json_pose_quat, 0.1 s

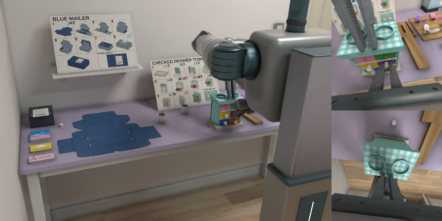R 479 -36 177, -37 0 -93, 0 -100 -1, 14. L 459 -63 79, 71 -1 -71, -1 -100 0, 16. Base. Camera -884 783 762, 87 -30 -39, -32 -95 1
{"right": {"position": [0.479, -0.036, 0.177], "rotation": [0.002, -0.982, -0.003, 0.189], "gripper": 0.014}, "left": {"position": [0.459, -0.063, 0.079], "rotation": [0.002, 0.924, -0.003, 0.382], "gripper": 0.016}, "base": [0.000, 0.000, 0.000]}

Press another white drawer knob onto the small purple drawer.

{"right": {"position": [0.477, -0.038, 0.160], "rotation": [0.002, -0.982, -0.001, 0.191]}, "left": {"position": [0.462, -0.063, 0.079], "rotation": [0.001, 0.924, -0.002, 0.382], "gripper": 0.000}}
